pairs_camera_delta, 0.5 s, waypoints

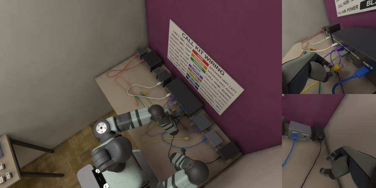R 339 437 1169, 14 21 97, 96 20 -18, 17, tips 12 19 104, 13 60 105, 6 37 63, -8 34 56. L 232 133 1418, 47 6 88, 61 70 -37, 3, tips 13 -27 105, 13 -48 106, 5 -38 52, -9 -36 47. Base. Camera 1411, -9 -42 -91

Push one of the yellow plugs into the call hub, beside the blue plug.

R: position x=+0 y=+0 z=+1 rotation rx=-0.1 ry=+0.0 rz=+0.0 grip=-1 thumb thumb_x=+0 thumb_y=+0 thumb_z=+0 middle middle_x=+0 middle_y=+0 middle_z=+0 ring ring_x=+0 ring_y=+0 ring_z=+0 | L: position x=+0 y=-2 z=+1 rotation rx=+0.0 ry=+0.0 rz=+0.1 grip=-3 thumb thumb_x=+4 thumb_y=-28 thumb_z=-13 index index_x=+6 index_y=+29 index_z=-16 middle middle_x=+0 middle_y=+0 middle_z=+0 ring ring_x=+0 ring_y=+0 ring_z=+1 | base forward=+0 left=+0 turn_left=+0.0
